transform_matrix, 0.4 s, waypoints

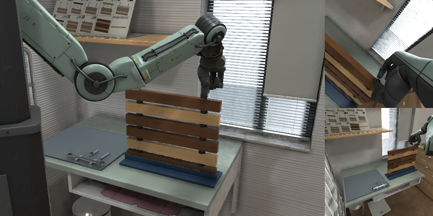R 159 -643 1044, 0 0 -100, 80 -61 0, 6, tips 23 37 129, 25 70 131, 8 54 86, -13 49 76. Base. Camera -745 -152 1342, 89 -33 -31, -34 -94 1
matrix: 0.605 0.796 0.001 0.159 0.796 -0.605 -0.003 -0.643 -0.002 0.003 -1.000 1.044; gripper: 0.006; thumb: 0.023 0.037 0.129; index: 0.025 0.070 0.131; middle: 0.008 0.054 0.086; ring: -0.013 0.049 0.076
base: 0.000 0.000 0.000

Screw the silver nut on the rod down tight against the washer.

matrix: 0.612 0.791 -0.001 0.159 0.791 -0.612 0.000 -0.643 -0.001 -0.001 -1.000 1.045; gripper: 0.000; thumb: 0.012 0.041 0.129; index: 0.034 0.064 0.130
